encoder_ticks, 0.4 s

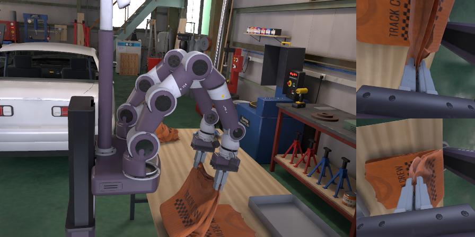R joints 2 19 12 120 0 38 -92, 349 -200 1092, -17 0 -99, -99 -1 17, 8. L joints -29 28 5 116 8 39 113, 336 15 1082, -18 0 -98, -98 -1 18, 8. Torso joints 843. Base. Camera -99 -1241 1654, 25 93 -27, 97 -24 7
2070,2269,2181,3416,2045,2481,998,8,1720,2370,2108,3370,2137,2495,3333,8,843,0,0,2048

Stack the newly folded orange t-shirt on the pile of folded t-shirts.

2066,2370,2186,3322,2045,2468,1001,6,1751,2456,2113,3290,2134,2482,3308,5,843,0,0,2048
